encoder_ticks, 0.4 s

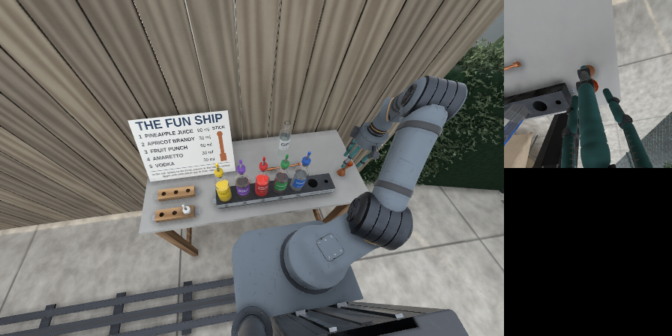R joints 73 -38 49 92 -7 49 -79, 447 -365 105, 0 8 -100, 45 -89 -7, 68. Torso joints 819. Camera 9 158 840, 54 -8 -84, -15 -99 0
2876,1619,2608,3089,1967,2603,1148,68,819

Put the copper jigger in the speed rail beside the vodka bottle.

2879,1616,2621,3094,1980,2577,1149,28,819
